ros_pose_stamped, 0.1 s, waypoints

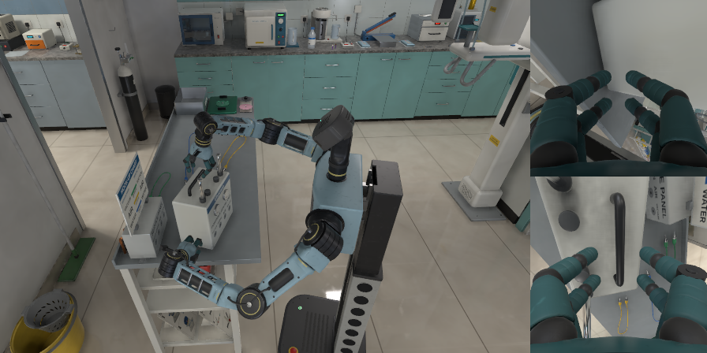R 588 -60 1170, 26 -1 -97, 96 -5 26, 45, tips 19 -30 131, 19 31 131, -19 31 131, -19 -31 131. L 561 129 930, 4 -83 -55, -17 -55 82, 15, tips 19 15 131, 19 -16 131, -19 -16 131, -19 16 131. Base. Camera 88 916 1928, 18 -78 -60, -98 -22 -1
right_pose: {position: {x: 0.5879, y: -0.0595, z: 1.1705}, orientation: {x: 0.718, y: 0.683, z: 0.090, w: 0.096}}
right_gripper: {position: 0.0445}
right_thumb: {thumb_x: 0.0186, thumb_y: -0.0302, thumb_z: 0.1312}
right_index: {index_x: 0.0186, index_y: 0.0306, index_z: 0.1314}
right_middle: {middle_x: -0.0186, middle_y: 0.0306, middle_z: 0.1314}
right_ring: {ring_x: -0.0186, ring_y: -0.0306, ring_z: 0.1314}
left_pose: {position: {x: 0.5608, y: 0.1286, z: 0.9299}, orientation: {x: 0.878, y: -0.065, z: 0.057, w: 0.470}}
left_gripper: {position: 0.0147}
left_thumb: {thumb_x: 0.0186, thumb_y: 0.0151, thumb_z: 0.1313}
left_index: {index_x: 0.0186, index_y: -0.0158, index_z: 0.1311}
left_middle: {middle_x: -0.0186, middle_y: -0.0158, middle_z: 0.1311}
left_ring: {ring_x: -0.0186, ring_y: 0.0157, ring_z: 0.1311}
base: {forward: 0.0000, left: 0.0000, turn_left: 0.000}

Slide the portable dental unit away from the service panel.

right_pose: {position: {x: 0.5878, y: -0.0588, z: 1.1704}, orientation: {x: 0.719, y: 0.683, z: 0.089, w: 0.095}}
right_gripper: {position: 0.0448}
right_thumb: {thumb_x: 0.0186, thumb_y: -0.0304, thumb_z: 0.1312}
right_index: {index_x: 0.0186, index_y: 0.0309, index_z: 0.1315}
right_middle: {middle_x: -0.0186, middle_y: 0.0309, middle_z: 0.1315}
right_ring: {ring_x: -0.0186, ring_y: -0.0308, ring_z: 0.1315}
left_pose: {position: {x: 0.5675, y: 0.1219, z: 0.9217}, orientation: {x: 0.858, y: -0.024, z: -0.011, w: 0.513}}
left_gripper: {position: 0.0150}
left_thumb: {thumb_x: 0.0186, thumb_y: 0.0153, thumb_z: 0.1313}
left_index: {index_x: 0.0186, index_y: -0.0160, index_z: 0.1314}
left_middle: {middle_x: -0.0186, middle_y: -0.0160, middle_z: 0.1314}
left_ring: {ring_x: -0.0186, ring_y: 0.0160, ring_z: 0.1314}
base: {forward: 0.0000, left: 0.0005, turn_left: 0.000}
